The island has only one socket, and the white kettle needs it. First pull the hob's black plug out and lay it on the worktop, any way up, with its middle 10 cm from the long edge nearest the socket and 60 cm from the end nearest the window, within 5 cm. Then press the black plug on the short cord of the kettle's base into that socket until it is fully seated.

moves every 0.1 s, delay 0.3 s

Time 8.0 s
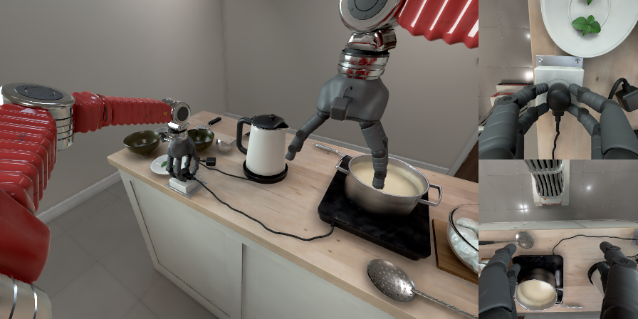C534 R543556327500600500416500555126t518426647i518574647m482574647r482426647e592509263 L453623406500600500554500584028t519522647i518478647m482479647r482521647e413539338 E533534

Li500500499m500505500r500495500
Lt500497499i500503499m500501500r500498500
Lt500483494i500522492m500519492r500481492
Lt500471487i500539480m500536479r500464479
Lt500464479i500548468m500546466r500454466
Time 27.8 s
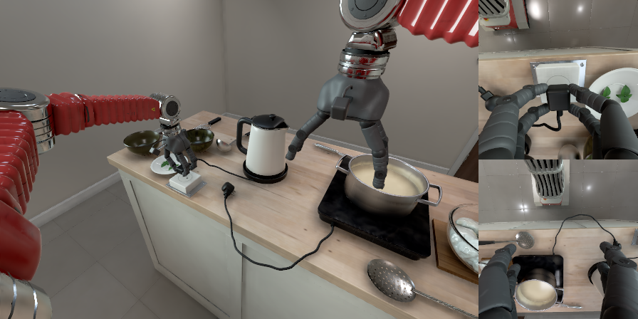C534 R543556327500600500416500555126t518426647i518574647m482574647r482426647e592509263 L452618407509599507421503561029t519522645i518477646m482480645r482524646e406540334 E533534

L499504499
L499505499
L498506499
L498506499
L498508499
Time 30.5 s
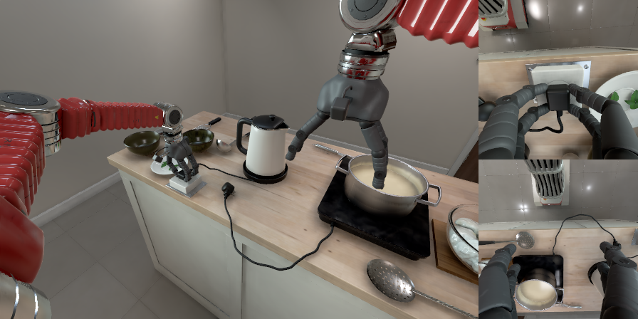C534 R543556328500600500416500555126t518426647i518574647m482574647r482426647e592509263 L452624408509599507421503562029t519521645i518476646m482480645r482523645e407541335 E533534

hold
L499497502t500482493i500527489m500525489r500474490
L499498502t500499500i500501500m500501500r500499500
Lt500501500i500500501m500500501r500500501
Lm500501500r500501500
L500491501t500501500i500501500m500501500
L500483501i500501499m500501499r500501499
L499476500t500505500i500497499m500497499r500504500
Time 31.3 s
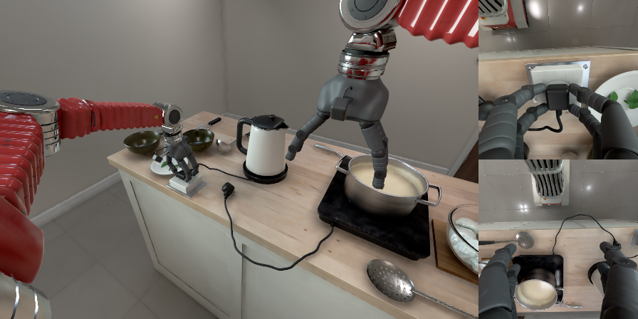C534 R543556328500600500416500555126t518426647i518574647m482574647r482426647e592509263 L452624408509599507421503561034t519523645i518473647m482476647r482525646e407541335 E533534

L498472498t499510500i500493499m500489499r500509500
L498465496t499513501i500489500m500486500r500512501
L496459492t499513501i500488500m500486501r500513501
L490459484t500513501i500488501m500487501r500513501
L485464478r500509500
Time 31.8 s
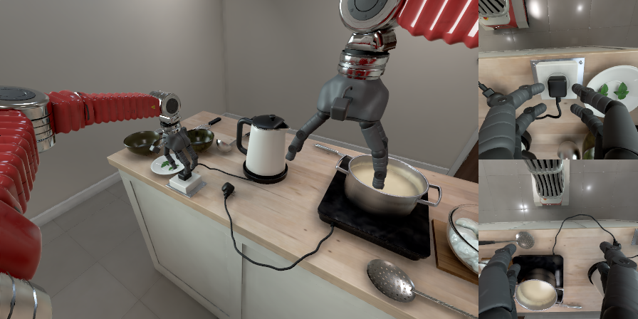C534 R543556328500600500416500555126t518426647i518574647m482574647r482426647e592509263 L452612408509599508421502561050t519533646i518467646m482468646r482532646e405538333 E533534

L486472480i500495500
L491482485
L496491492
hold
hold
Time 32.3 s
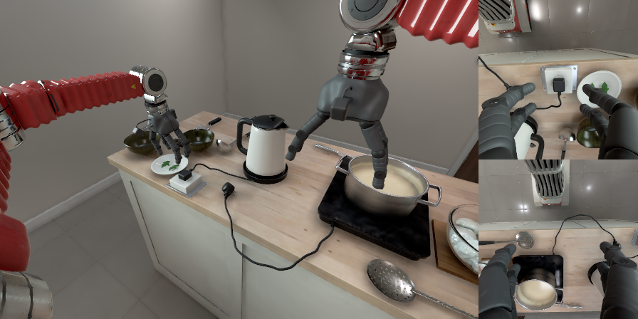C534 R543556328500600500416500555126t518426647i518574647m482574647r482426647e592509263 L446596399509599508421502561074t518545647i518455647m482455647r482545647e395536327 E533534

hold
hold
hold
hold
hold
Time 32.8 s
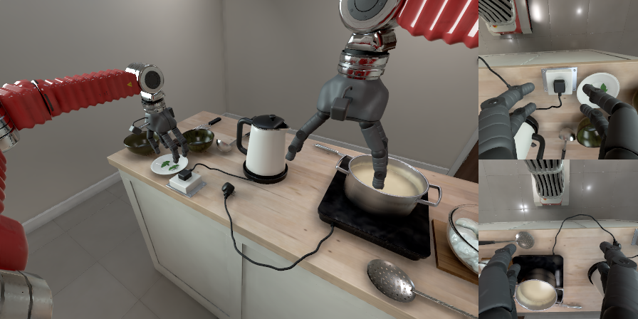C534 R543556328500600500416500555126t518426647i518574647m482574647r482426647e592509263 L446595399509599508421502561075t518545647i518455647m482455647r482545647e394536326 E533534

hold
hold
hold
hold
hold
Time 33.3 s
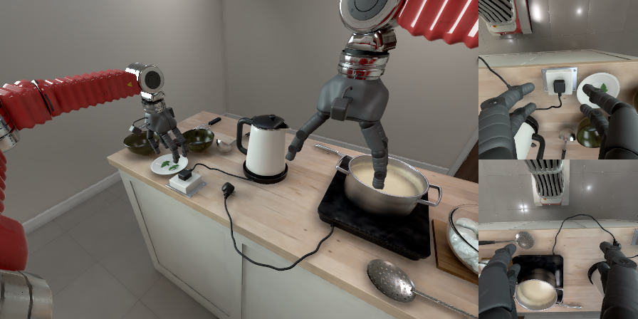C534 R543556328500600500416500555126t518426647i518574647m482574647r482426647e592509263 L446595399509599508421502561075t518545647i518455647m482455647r482545647e395536326 E533534

done
